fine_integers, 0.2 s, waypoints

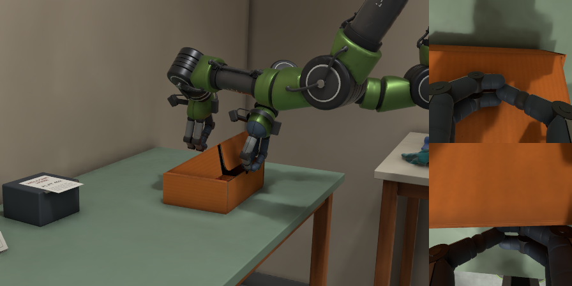R 493 40 77, 19 15 -97, 5 -99 -14, 0, tips 0 -4 129, 12 4 130, -12 4 130. L 625 27 114, 10 -20 -97, 1 -98 21, 0, tips 0 4 129, 12 -4 131, -12 -5 131. Base. Camera -36 1316 455, 42 -88 -22, -90 -44 3
49284,4021,7713,-29824,-539,-2936,0,0,-421,12862,1152,387,13001,-1151,409,13039,62462,2742,11357,29300,354,1466,0,0,430,12897,1152,-412,13086,-1152,-493,13067,0,0,0

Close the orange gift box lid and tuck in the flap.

49323,4020,7675,-29825,-558,-2910,0,0,-364,12835,1152,335,12994,-1151,338,13004,60517,2650,11780,29308,392,912,0,0,419,12898,1152,-229,12947,-1152,-420,13038,22,-9,0
